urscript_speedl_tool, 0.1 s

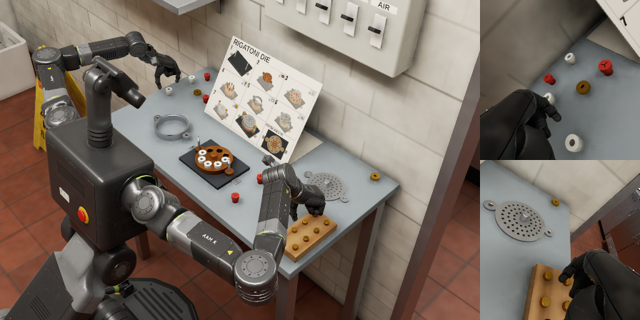R 190 1175 1074, 0 100 0, 91 0 41, 37, tips 15 11 124, 15 82 126, 6 44 74, -10 40 66, -22 39 60. L -274 1188 1760, 0 100 0, -82 0 -58, 39, tips 15 -9 124, 15 -84 126, 6 -43 74, -10 -40 66, -22 -39 59. Base. Camera 1245, 0 67 74, 100 0 0

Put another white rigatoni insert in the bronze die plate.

speedl(in_tool([0.000, 0.000, 0.000, 0.00, 0.00, 0.00]), a=5) # right
rq_move(156) # right
set_thumb([0.000, 0.000, 0.000]) # right
set_index([0.000, 0.000, 0.000]) # right
set_middle([0.000, 0.000, 0.000]) # right
set_ring([0.000, 0.000, 0.000]) # right
set_little([0.000, 0.000, 0.000]) # right
speedl(in_tool([-0.001, -0.004, 0.078, 0.00, 0.00, 0.00]), a=5) # left
rq_move(187) # left
set_thumb([0.000, -0.045, 0.001]) # left
set_index([0.000, 0.033, 0.000]) # left
set_middle([0.000, 0.000, 0.000]) # left
set_ring([0.000, 0.000, 0.000]) # left
set_little([0.000, 0.000, 0.000]) # left
set_base([0.000, 0.000, 0.00])
